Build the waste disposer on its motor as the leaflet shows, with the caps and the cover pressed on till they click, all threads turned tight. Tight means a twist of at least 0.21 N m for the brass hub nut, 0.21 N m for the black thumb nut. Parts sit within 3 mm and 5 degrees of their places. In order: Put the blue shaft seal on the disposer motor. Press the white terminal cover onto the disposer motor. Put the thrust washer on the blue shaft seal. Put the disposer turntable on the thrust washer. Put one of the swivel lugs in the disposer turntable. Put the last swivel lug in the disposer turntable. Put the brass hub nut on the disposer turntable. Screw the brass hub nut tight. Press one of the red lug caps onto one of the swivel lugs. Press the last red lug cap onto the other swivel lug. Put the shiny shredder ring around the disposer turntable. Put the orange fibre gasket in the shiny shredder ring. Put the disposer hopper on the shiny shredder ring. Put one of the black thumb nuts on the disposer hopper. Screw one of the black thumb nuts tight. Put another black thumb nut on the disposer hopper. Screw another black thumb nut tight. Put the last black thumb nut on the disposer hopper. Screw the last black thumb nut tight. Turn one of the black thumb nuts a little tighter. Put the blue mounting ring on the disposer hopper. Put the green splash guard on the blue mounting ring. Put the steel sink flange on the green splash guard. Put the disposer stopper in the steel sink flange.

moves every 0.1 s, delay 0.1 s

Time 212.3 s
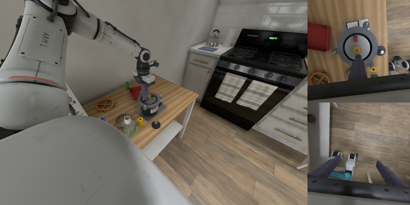C542 R583552237500600500571500429128e609497168 L491602379499600502570502429000e442497336 E545542

L500505500
L500501500
L500498500
L501496500
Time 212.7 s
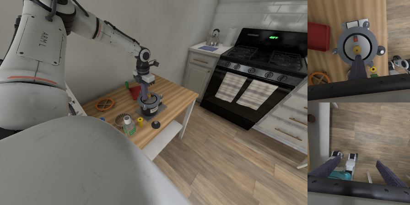C542 R582552237500600500571500429128e609497167 L490602378499600500570501429000e442497335 E545542

hold
hold
L500500500
hold
hold
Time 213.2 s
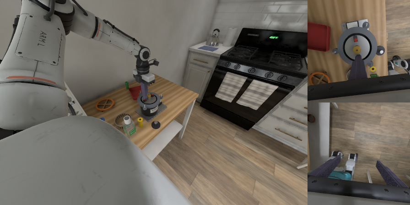C542 R582552237500600500571500429128e609496167 L490601378500600500570501429000e441497334 E545542

L500495500500500500540
L499489500500499500540e499494495
L496481498500497500540e495490492
L491478494500495500540e489489490
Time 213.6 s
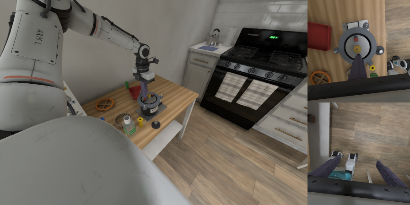C542 R582552237500600500571500429128e609496167 L490597377500600501571501430006e441495333 E545542

L483485490500490500540e483490488
L475496486499485500540e479492487
L472502485499482500540
L471503484500481500540
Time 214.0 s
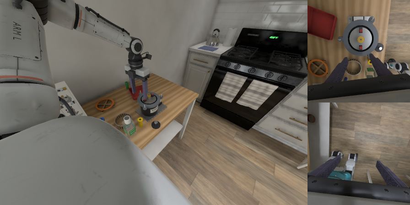C542 R582552237500600500571500429128e609497167 L481592373500600500582500443088e433491328 E545542

L471504484500482500531
L471504483500482500500e485491482
L470504484500482501500e488489481
L470503484499482501500e489489482
